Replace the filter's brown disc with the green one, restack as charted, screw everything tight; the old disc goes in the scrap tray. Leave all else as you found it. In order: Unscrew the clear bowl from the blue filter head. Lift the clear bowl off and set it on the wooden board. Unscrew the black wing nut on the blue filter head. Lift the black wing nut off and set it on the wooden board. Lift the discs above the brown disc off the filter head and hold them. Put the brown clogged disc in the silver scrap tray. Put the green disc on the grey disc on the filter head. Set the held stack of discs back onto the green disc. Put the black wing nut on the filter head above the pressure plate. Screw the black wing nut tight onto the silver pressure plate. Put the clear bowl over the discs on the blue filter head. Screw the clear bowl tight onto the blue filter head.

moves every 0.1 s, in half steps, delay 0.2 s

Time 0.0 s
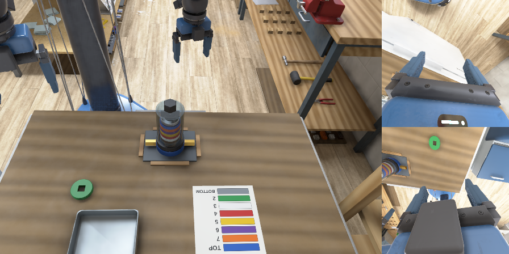C549 R420597353500600500406500465094e386563421 L507633440500600500594500535094e464589506

hold
B502501502
B506503507
B512505515
B518507521
B523510527
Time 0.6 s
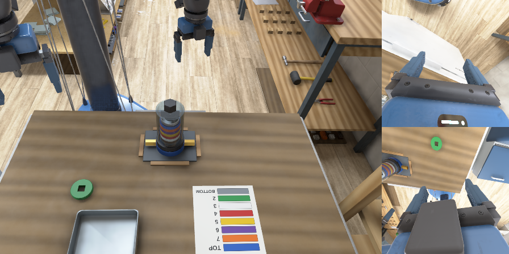C549 R423597353500600500407500464094e387563420 L509633440500600500593500537094e465589506

B527512531
B529513534
B530513535
B529513535
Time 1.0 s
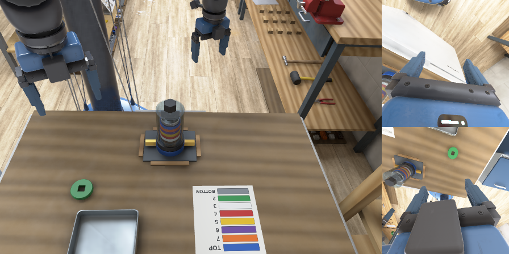C549 R446597347500600500410500456094e402563412 L524633442500600500589500545094e473589503

B527512534
B525511531
B521509526
B517507520
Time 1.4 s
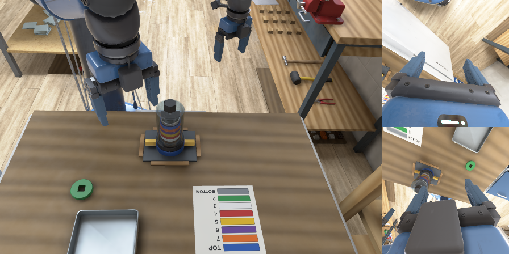C549 R474597343500600500416500446094e424563403 L542633446500600500584500554094e485589501

B511505514
B505502507
hold
hold
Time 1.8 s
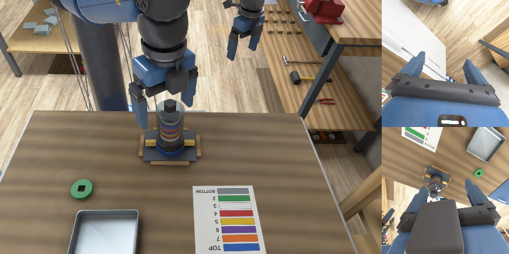C549 R490597342500600500419500442094e437563399 L551634448500600500581500559094e492589501

hold
R500500500
hold
hold
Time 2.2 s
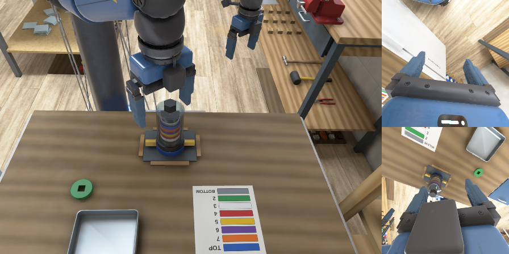C549 R488597343500600500419500442094e438563399 L550633449500600500581500559094e491589501

hold
hold
hold
R483508497500504500500 L486494485500508500500
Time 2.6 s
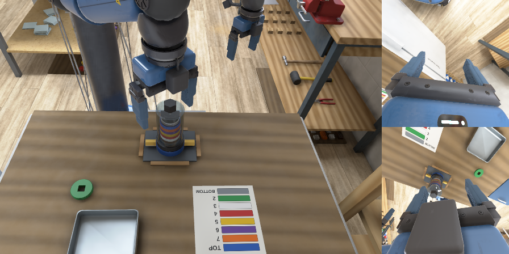C549 R489597342500600500419500441094e438563399 L551633448500600500581500559094e492589501

R469518488500508500500 L474490467500516500500
R451532478500512500500 L462486448500526500500
R436540473500516500500 L451482434500532500500
R424546470500518500500 L445480428500534500500
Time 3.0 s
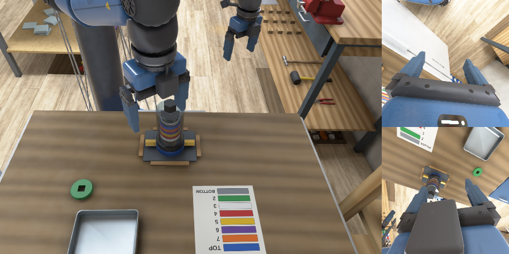C549 R484600340500600500417500445094e436564399 L546632444500600500586500551094e492589500

R422548470500518500500 L444480429500536500500
R422548470500520500500 L445480431499536501500
R423546471500520500500 L447482432499536501500
R426544471499518499500 L448482431500536500500
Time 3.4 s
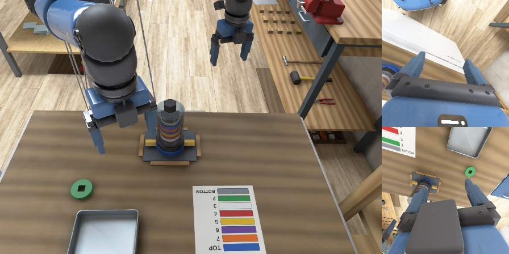C549 R468611334500600500410500457094e427569399 L535628428500600500596499526094e492588494

R431544471497518500500 L447480429500534500500
R445534477499514501500 L447480429499534501500
R462522486500508500500 L447480429499536501500
R480510494500504500500 L447480429499536501500
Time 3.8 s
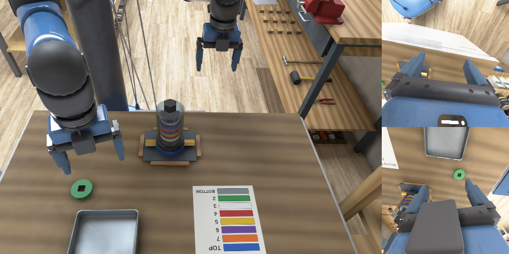C549 R452620327500600500404500470094e418572399 L523623412501600500600499499094e493585485

L445480431500534500500
L447480432500534500500
L448480431499536501500
L447480429499536501500
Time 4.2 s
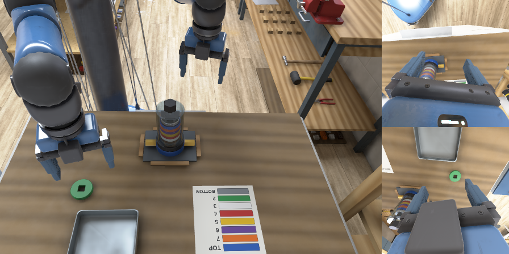C549 R448623326500600500404500473094e416573399 L511619396501600500596500472094e492581473

L447480429500534500500
L447480429500534500500
L448480434499534501500
L458484447499528501500
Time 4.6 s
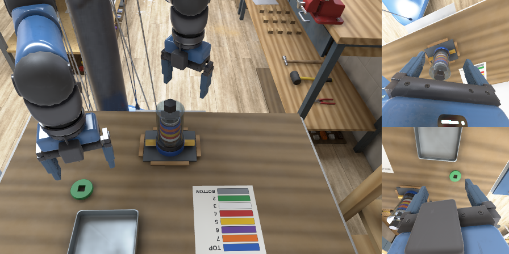C549 R448623326500600500404500473094e416573399 L499615380500600501585500447094e489574459

L470488462500520500500
L486494480
L496498496497502500500
hold
